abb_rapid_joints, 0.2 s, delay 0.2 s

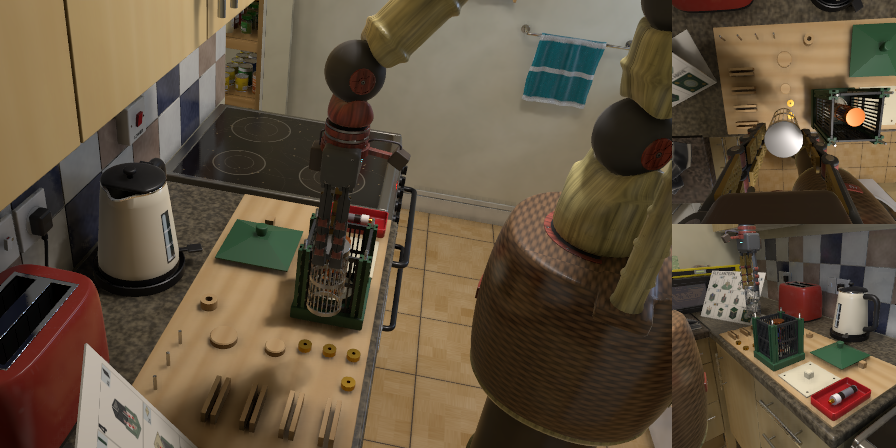R joints -38 2 34 102 1 41 22, 412 305 1175, 0 2 -100, 27 -96 -1, 56. Torso joints 423. Camera 115 1074 1738, 30 -79 -54, -90 -42 11
MoveAbsJ [-38.2,1.9,33.9,102.3,0.9,40.9,22.0], vmax, fine, tool0;
g_MoveTo 55.8;
Set_torso [423.2];

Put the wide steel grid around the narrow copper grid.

MoveAbsJ [-28.5,-3.7,31.6,105.4,0.5,46.2,12.7], vmax, fine, tool0;
g_MoveTo 48.3;
